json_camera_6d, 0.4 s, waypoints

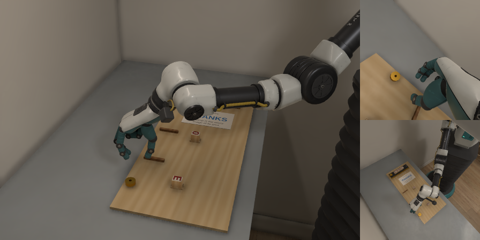R -105 82 978, 0 84 54, -100 -5 8, 36, tips 15 21 124, 24 73 125, 6 72 125, -10 40 66, -21 39 60. Base. Camera 654, 1 -85 -53
{"arm": {"position": [-0.105, 0.082, 0.978], "rotation": [-0.094, 0.536, -0.839, -0.996, -0.054, 0.077], "gripper": 0.036, "thumb": [0.015, 0.021, 0.124], "index": [0.024, 0.073, 0.125], "middle": [0.006, 0.072, 0.125], "ring": [-0.010, 0.040, 0.066], "little": [-0.021, 0.039, 0.060]}, "base": [0.000, 0.000, 0.000]}

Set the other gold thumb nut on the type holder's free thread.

{"arm": {"position": [-0.121, 0.124, 0.943], "rotation": [0.089, 0.530, -0.843, -0.996, 0.041, -0.079], "gripper": 0.036, "thumb": [0.015, 0.021, 0.124], "index": [0.024, 0.073, 0.125], "middle": [0.006, 0.072, 0.125], "ring": [-0.010, 0.040, 0.066], "little": [-0.021, 0.039, 0.060]}, "base": [0.000, 0.000, 0.000]}
